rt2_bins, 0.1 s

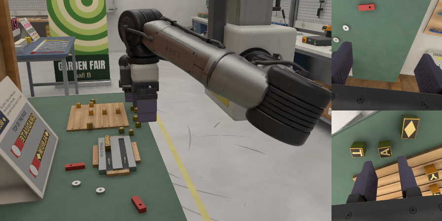R 341 -532 61, -1 0 -100, 24 97 0, 33. L 380 330 310, 0 0 -100, 0 100 0, 94. Base. Camera 464 1016 551, -18 -92 -34, -98 19 0

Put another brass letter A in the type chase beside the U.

0 128 127 128 128 128 128 165 128 128 128 128 128 128 0 128 128 128
